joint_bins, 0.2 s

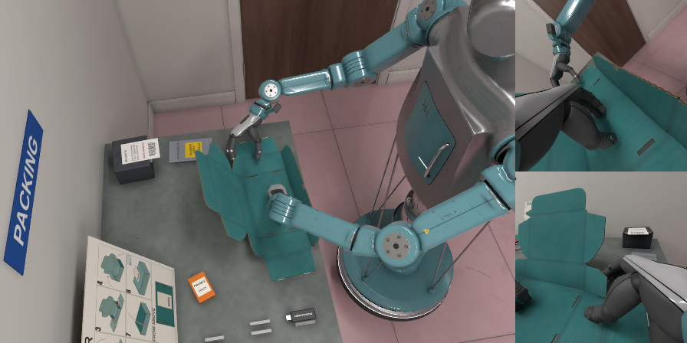R joints 30 18 -12 63 70 -50 -4, 575 -173 35, -2 72 -69, 100 4 1, 53, tips 15 13 124, 21 82 125, 4 80 125. L joints 56 12 -64 57 81 -57 -62, 512 14 17, 6 0 -100, -2 100 -1, 42, tips 15 -18 124, 21 -75 125, 4 -75 125. Torso joints 370. Base. Camera 647 649 1211, -7 -55 -84, -99 16 -2

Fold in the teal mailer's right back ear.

106 133 125 171 100 134 166 138 128 128 128 128 128 128 128 128 128 128 128 128 128 128 128 128 125 129 128 128 128 128 128 128 128 128 128 128 128 128
